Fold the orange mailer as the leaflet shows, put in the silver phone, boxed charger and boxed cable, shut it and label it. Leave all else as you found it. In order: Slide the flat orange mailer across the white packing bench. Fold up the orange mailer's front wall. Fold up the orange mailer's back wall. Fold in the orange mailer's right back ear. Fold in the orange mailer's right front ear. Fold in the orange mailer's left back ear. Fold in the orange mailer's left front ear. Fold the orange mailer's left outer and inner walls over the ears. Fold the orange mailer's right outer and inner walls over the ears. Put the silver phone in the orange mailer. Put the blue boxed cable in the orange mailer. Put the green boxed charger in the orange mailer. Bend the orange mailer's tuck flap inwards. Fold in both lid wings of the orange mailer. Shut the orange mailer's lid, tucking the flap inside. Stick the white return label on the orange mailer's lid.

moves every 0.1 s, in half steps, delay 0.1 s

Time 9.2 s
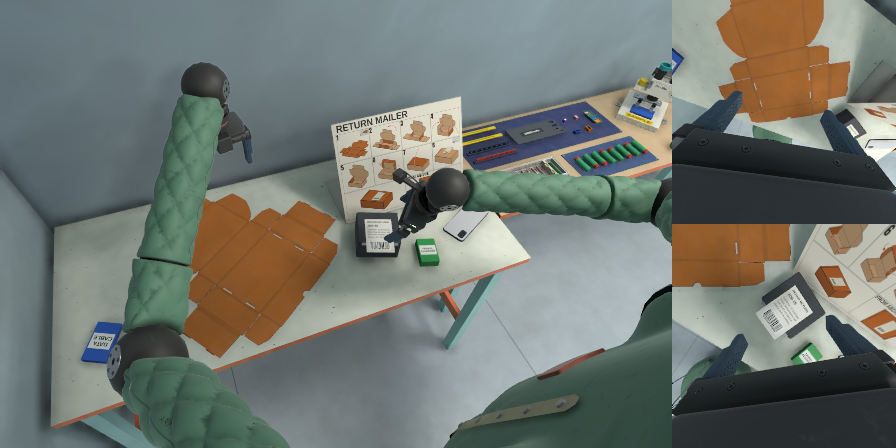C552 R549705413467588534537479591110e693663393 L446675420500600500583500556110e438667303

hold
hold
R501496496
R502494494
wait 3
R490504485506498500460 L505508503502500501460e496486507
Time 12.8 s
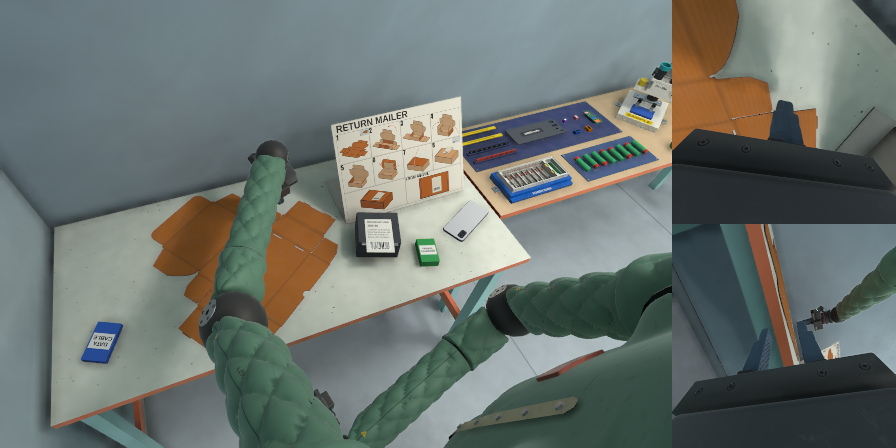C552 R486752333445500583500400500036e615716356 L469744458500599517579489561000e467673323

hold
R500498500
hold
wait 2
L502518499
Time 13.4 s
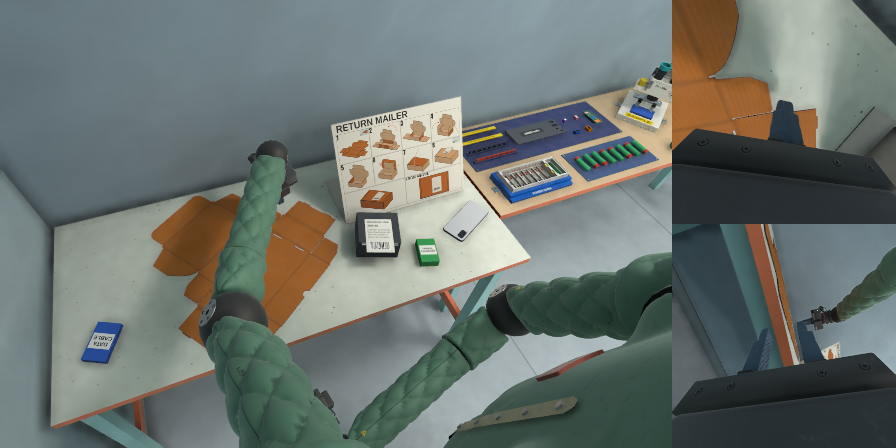C552 R486752333445500583500400500036e615716356 L469744458500599517579489561000e468673323

L505538497
L507538498
R501498498 L505524497
L505510491
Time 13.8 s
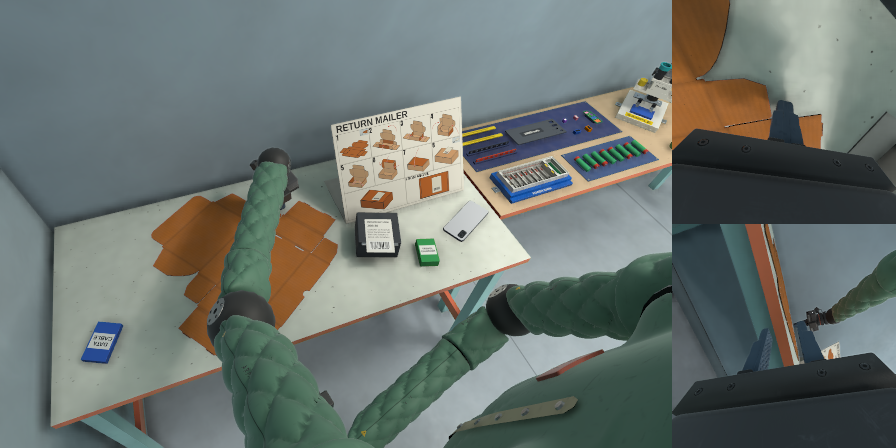C552 R486752333445500583500400500036e615716356 L470751458500599517579489561000e471674324

L506500479
L512496464
L519496451
L525498445
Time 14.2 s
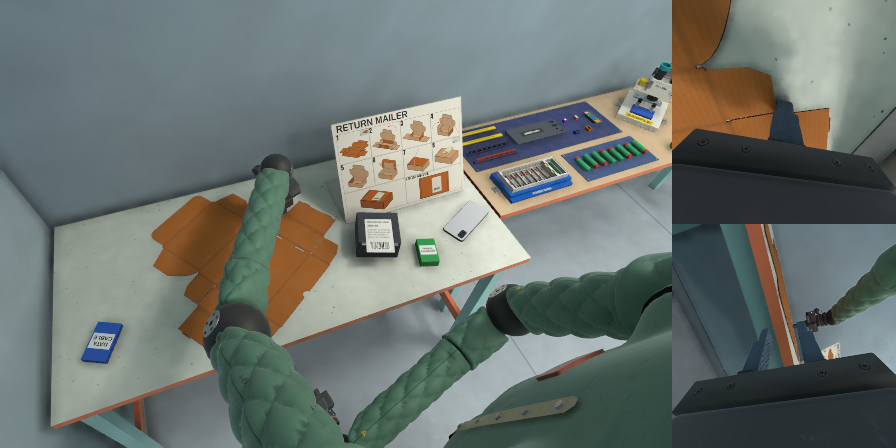C552 R486752333445500583500400500036e615716356 L472752453500598517579489561000e469677319

L525500445501502498500
L525500445e482526460
L525500447500500500500e483522464
L526498449
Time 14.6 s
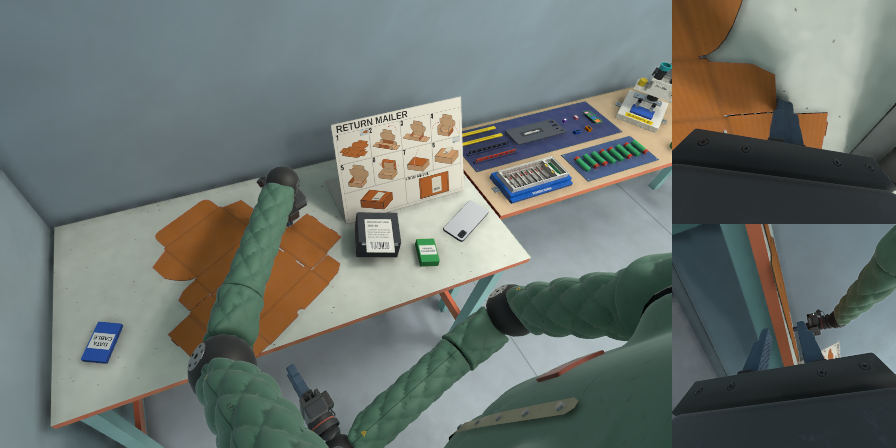C552 R486752333445500583500400500036e615716356 L477752442501598518579488560000e463685308

L527498447
L527498447
L525498447
L524498450
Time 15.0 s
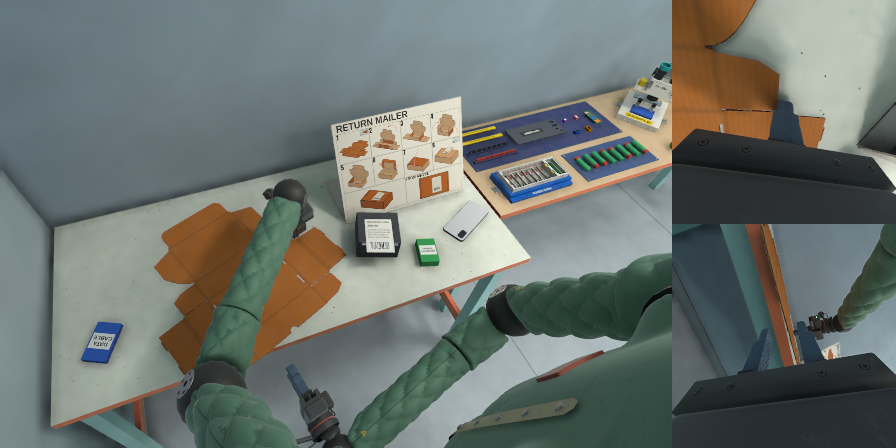C552 R486752333445500583500400500036e615716356 L483752431500598518579489560000e459691298

L524500449
L526500449
L527500447e490512468
L524498449
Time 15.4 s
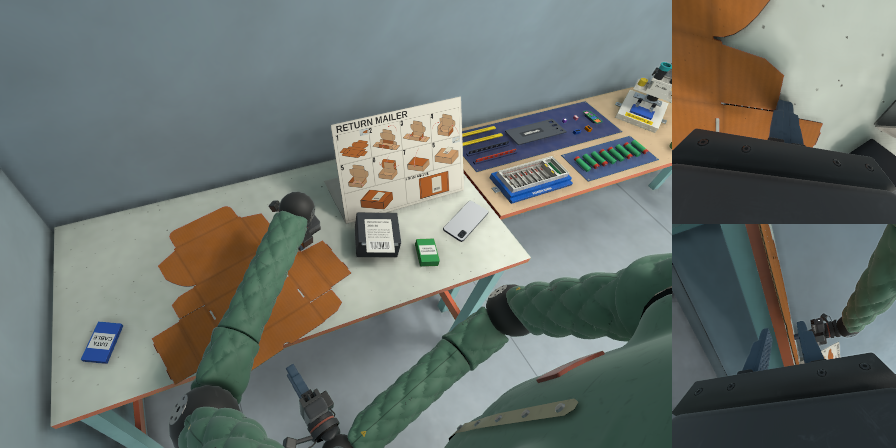C552 R486752333445500583500400500036e615716356 L488752420500598518579489560000e458696289

L524498449
L524498450
L526498451
L519498460
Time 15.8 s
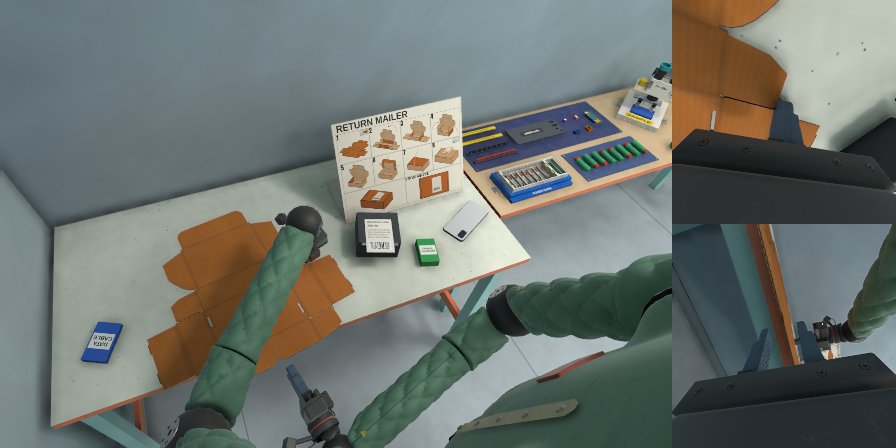C552 R486752333445500583500400500036e615716356 L493752410500598518579489560000e455699280

L516500471
L508498488
hold
L502498499
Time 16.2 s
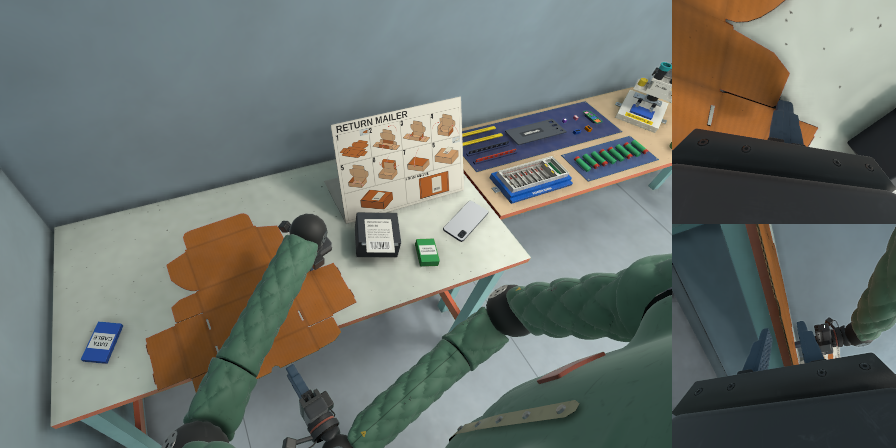C552 R486752333445500583500400500036e615716356 L495752405501598518579489560000e455701276

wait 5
R502498499
hold
hold
R499498529500492500500 L501480502502502494500
R498498555500486500500e515470558 L501460504503504488540
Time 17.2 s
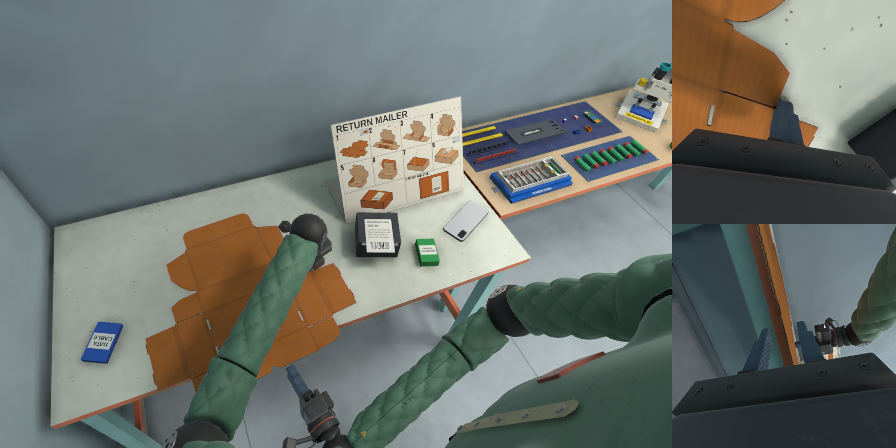C552 R486752333444500583500400500036e615716356 L495752405501598518579488560000e455701275

R499498558500486500500 L490446499507506481540
R499496535500490500464 L477440492511508476540
R500496516 L456428480511508474540
R499496504500498500500 L437420471511508474529e448478455
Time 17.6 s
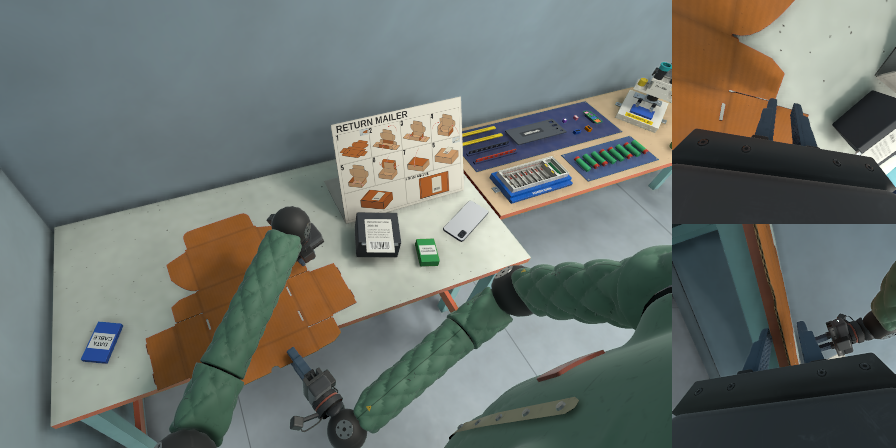C552 R486752344437500578500400500026e618711366 L492740404517596523579473555032e451700271

L434426470509508473500
L436434470509510473500
L440446467509510473500
L438450463511508474500
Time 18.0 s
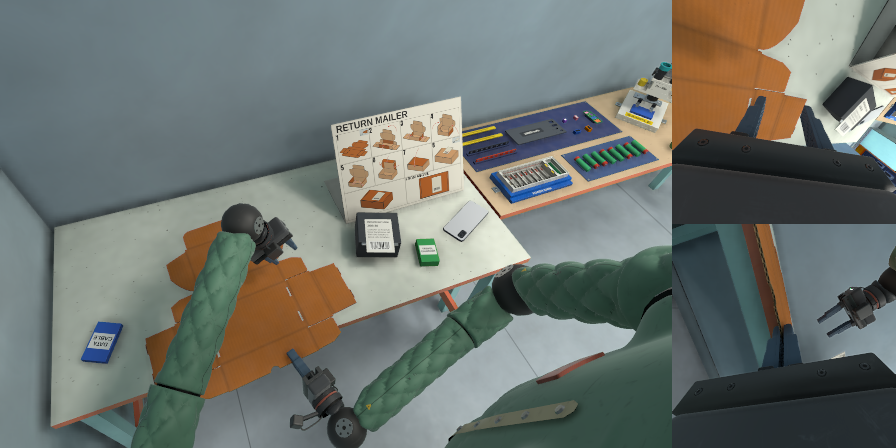C552 R485752344437500577500400500003e619711367 L477726398536589528575454547050e440696261

L440464455511508474500
L436474445509510473500
L433484441509510473500
R502494499 L436492439511508474500
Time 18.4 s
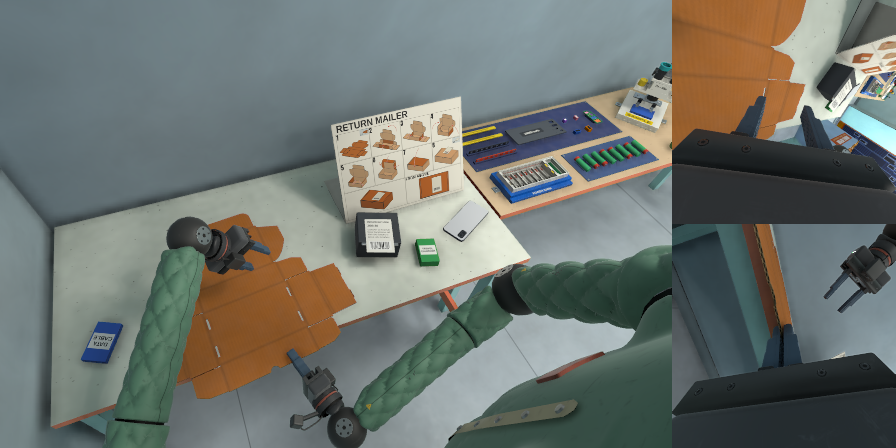C552 R485752344437500577500400500003e619711367 L463719387555578531567437538050e434694247

R505478495 L434496437511508474500
R506460491 L436496437509510473500
R515440483e506492516 L435494435509510473500
R525430469502498501500e512490518 L436494437509508473500
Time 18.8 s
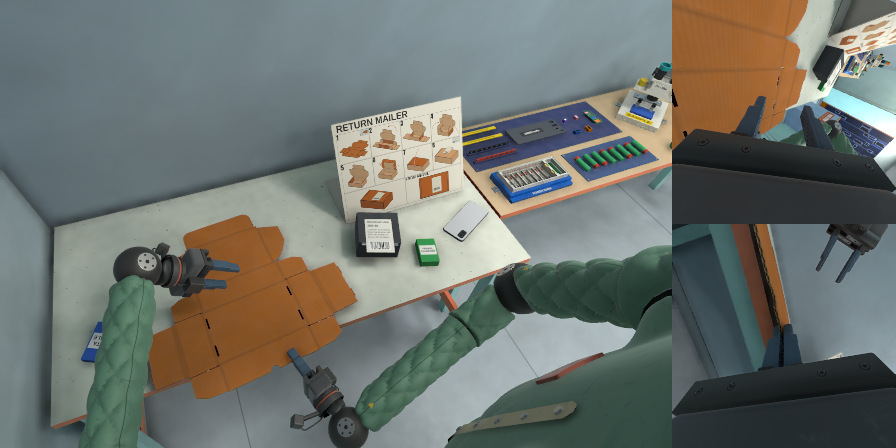C552 R486747342437501577499400501003e620710367 L449718374571562533556422529050e432693233

R543438449501492502500e524494511 L433494434509508473500
R555458434501488502500e532498503 L436492437511510474500
R565472428501488502500e535502499 L437494435511510474500
R566474425501488502500e533502494 L436494437509510473500
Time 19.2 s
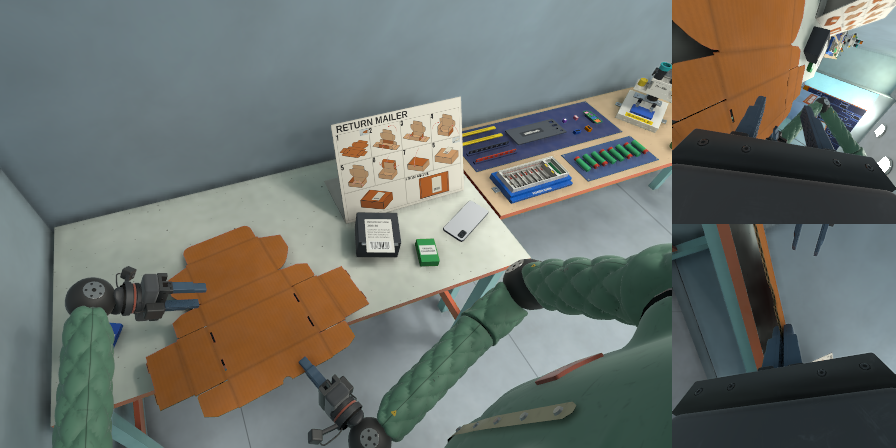C552 R497735329431501573500400501003e628709370 L432717358585542532538409517050e431693223

R566476425502488501500e533502492 L441502436509510473500
R562476430502490501500e529502491 L453508438509508475500
R551482443501492502500e522504494 L471520438509508475500
R536486460501494502500e516502496 L488532439511510474500
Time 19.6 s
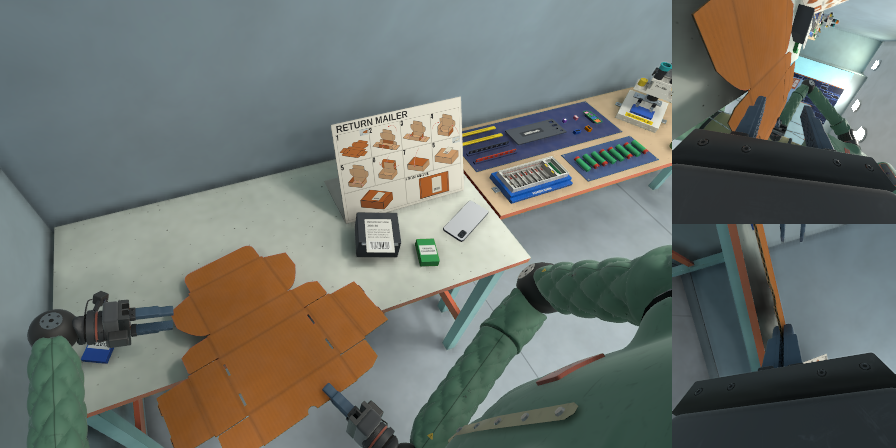C552 R510731314426501567499400500003e635710368 L421719344593522528520402509050e432693220

R517492482e504500499 L509548444511510474500
R508496494 L522556448509510475500e520520503
L524550459507508481500e504506499
L517532469506504487500e501500502
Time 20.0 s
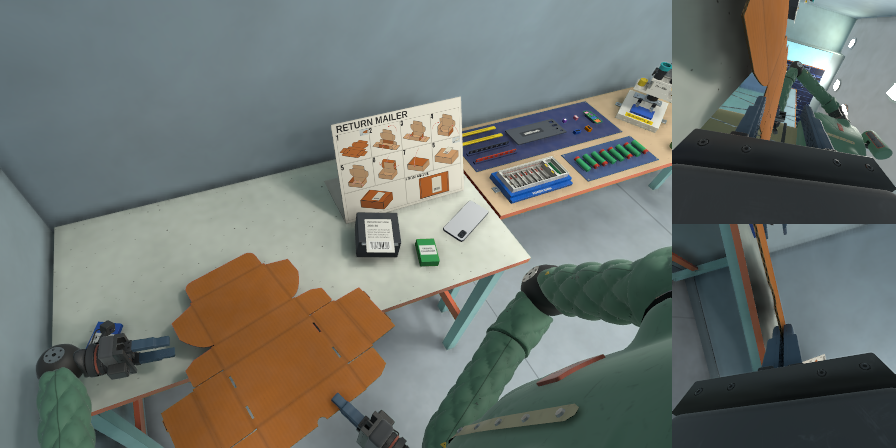C552 R512730311425500566500400500003e636710367 L423729334597505523504400501050e436697218

L511514482502502492500e504502509
hold
hold
R502496501
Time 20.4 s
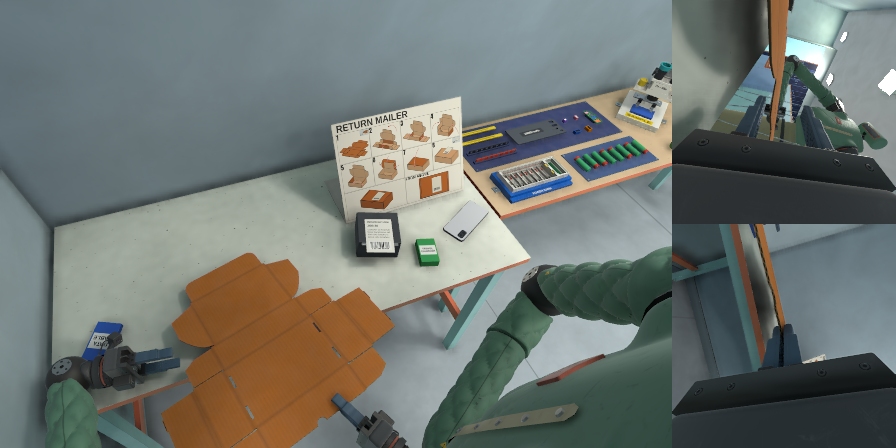C552 R512730311425500566500400500003e636710367 L425733331597499522499400500050e437697217

hold
hold
L504496501
L506494502
hold
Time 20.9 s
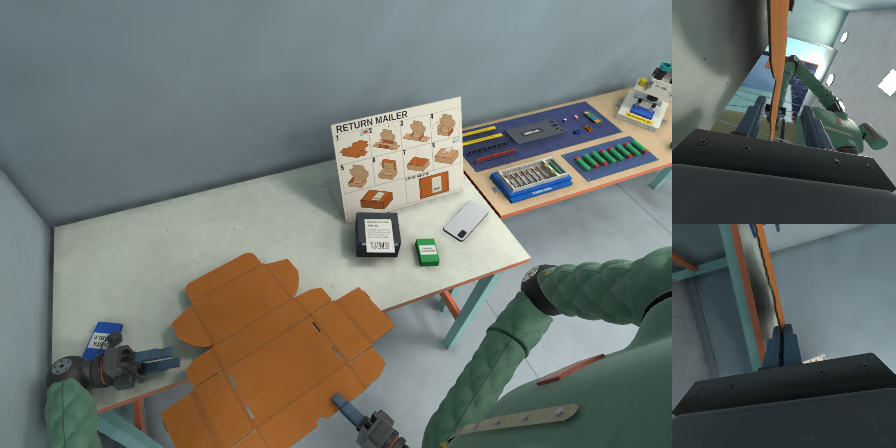C552 R512730311425500566500400500003e636710367 L425733332597500522500400500050e437697217

hold
L502496499
hold
L510498501
L531504506
L553506510
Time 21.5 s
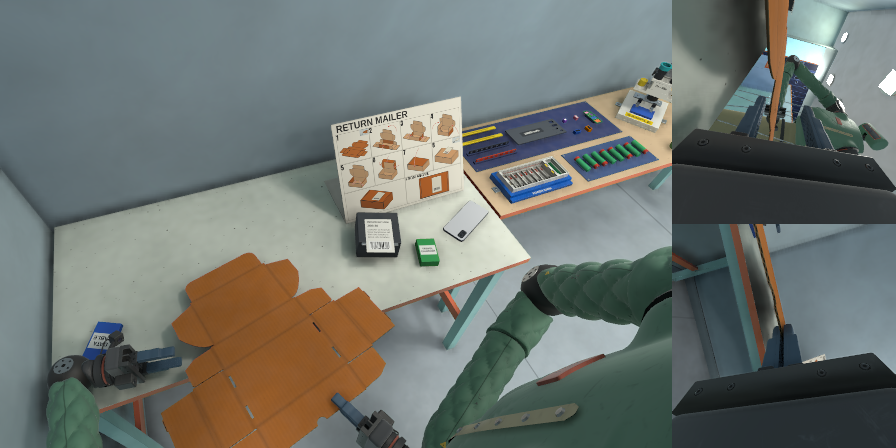C552 R512730311425500566500400500003e636710367 L426733332597500522500400500050e437697217

L567500512499502502500
L571494513
L569490514
L561492512
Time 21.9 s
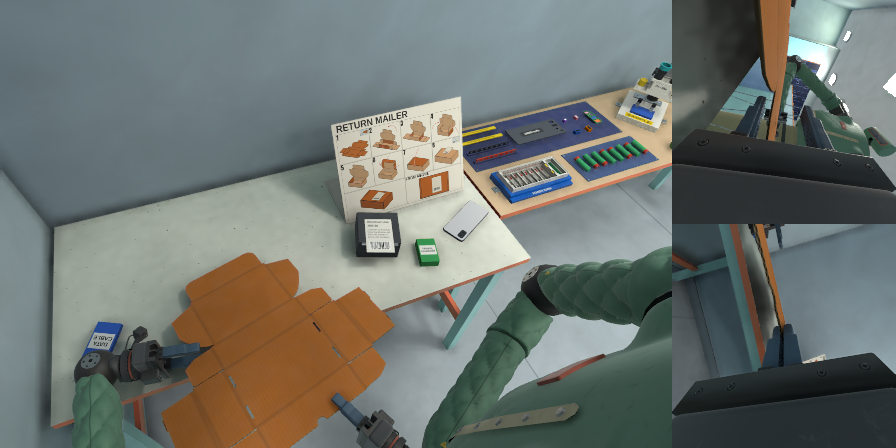C552 R512730311425500566500400500003e636710367 L440733335598501521501400500050e441701214

L547492511
L529494506e503504503
L514496502
hold
